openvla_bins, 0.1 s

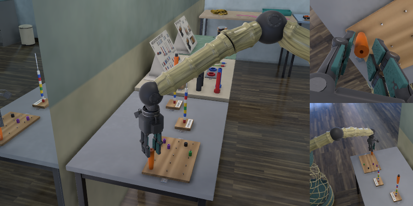R -14 176 1141, 0 90 43, 89 -19 41, 33. Camera 744, 1 -90 -43

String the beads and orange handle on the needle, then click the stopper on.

128 131 130 128 128 128 75
